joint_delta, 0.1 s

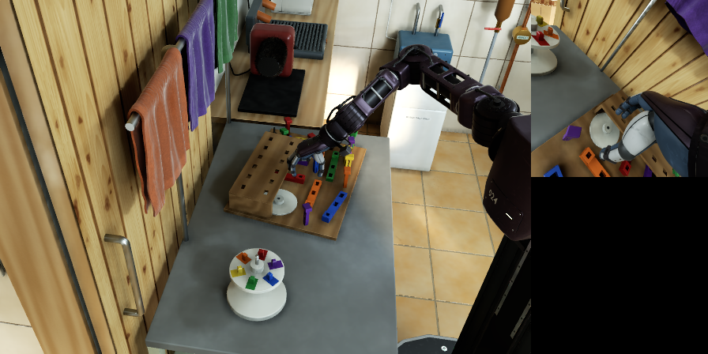R joints 77 87 -92 120 46 -58 68, 435 -371 170, 0 0 -100, 94 -33 0, 58, tips 13 4 105, 20 72 105, 5 75 105, -9 33 56, -18 32 50. Torso joints 752. Base. Camera 819 679 1093, -19 -74 -65, -97 23 2

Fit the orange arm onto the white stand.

R422498455472380544645481t500512500i500495500m500488500r500500500l500500500 B500500500
